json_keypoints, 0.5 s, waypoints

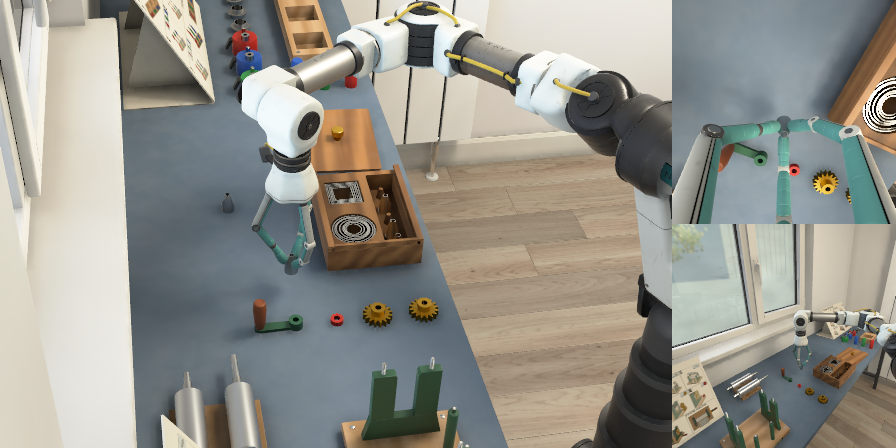R 446 -473 70, 0 0 -100, -87 49 0, 11, tips 0 -12 198, 11 6 199, -11 6 199. Base. Camera 1166 669 1287, -44 -62 -64, -83 56 3
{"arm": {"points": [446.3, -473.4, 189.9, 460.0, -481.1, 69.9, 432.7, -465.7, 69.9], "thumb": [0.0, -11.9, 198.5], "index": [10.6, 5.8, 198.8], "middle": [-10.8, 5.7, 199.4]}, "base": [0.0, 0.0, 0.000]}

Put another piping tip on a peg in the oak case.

{"arm": {"points": [290.5, -502.7, 221.4, 299.1, -507.5, 101.4, 281.7, -497.6, 101.4], "thumb": [0.0, -3.3, 195.7], "index": [-2.6, -1.0, 193.4], "middle": [2.1, -1.4, 194.3]}, "base": [0.0, 0.1, 0.000]}
